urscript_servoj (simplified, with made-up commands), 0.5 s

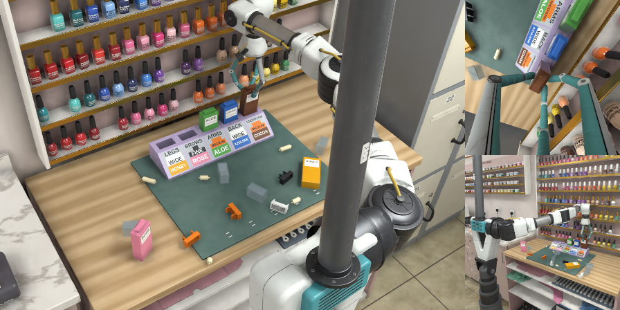R joints 105 33 -102 44 100 -90 15, 758 -429 148, 2 -1 -100, 100 -9 2, 23, tips 0 -23 199, 10 11 197, -11 11 197. Torso joints 290. Base. Camera -329 477 1192, 58 -45 -68, -59 -81 4
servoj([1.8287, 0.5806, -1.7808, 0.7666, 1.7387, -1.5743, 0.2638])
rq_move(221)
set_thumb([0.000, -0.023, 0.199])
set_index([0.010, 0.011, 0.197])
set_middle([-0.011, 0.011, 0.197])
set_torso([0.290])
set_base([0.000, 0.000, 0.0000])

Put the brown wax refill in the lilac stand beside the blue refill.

servoj([1.8056, 0.5938, -1.8293, 0.7973, 1.7668, -1.5102, 0.2753])
rq_move(243)
set_thumb([0.000, -0.007, 0.194])
set_index([0.003, -0.001, 0.193])
set_middle([-0.003, -0.002, 0.193])
set_torso([0.288])
set_base([0.000, 0.000, -0.0001])
